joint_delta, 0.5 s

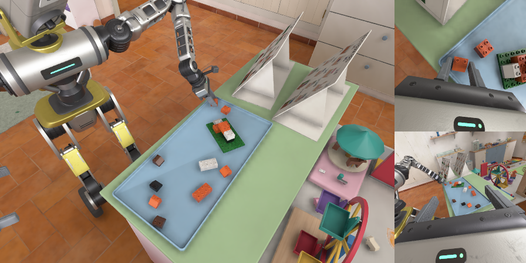R joints 44 48 -5 89 -53 89 -51, 456 -239 343, 11 98 -17, 99 -10 3, 110. L joints 52 105 -91 131 -148 57 103, 283 491 26, 34 40 -85, 76 -65 0, 38. Torso joints 322. Base. Camera 856 -93 774, -49 42 -76, 65 76 0

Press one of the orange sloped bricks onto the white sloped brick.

L499498498499496499503462
